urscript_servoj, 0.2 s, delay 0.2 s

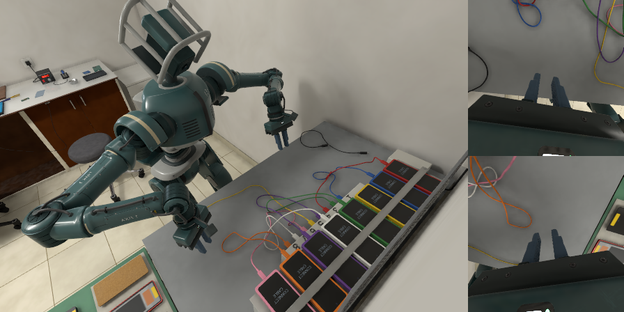R joints 62 86 -62 131 83 -83 36, 351 -336 121, 16 3 -99, 15 -99 -1, 23. L joints 57 62 -60 137 66 -86 43, 377 194 110, 31 -14 -94, -43 -90 -1, 24. Torso joints 376. Base. Camera 660 -546 766, -45 60 -66, 85 52 -10
servoj([1.0788, 1.5043, -1.0838, 2.2849, 1.4523, -1.4496, 0.6320]) # right
rq_move(201) # right
servoj([0.9946, 1.0789, -1.0466, 2.3827, 1.1453, -1.5091, 0.7518]) # left
rq_move(200) # left
set_torso([0.376])
set_base([0.000, 0.000, 0.0000])

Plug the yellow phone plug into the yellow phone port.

servoj([1.0776, 1.5046, -1.0848, 2.2851, 1.4514, -1.4474, 0.6321]) # right
servoj([1.0512, 0.7487, -1.1554, 2.3037, 1.1035, -1.5607, 0.6158]) # left
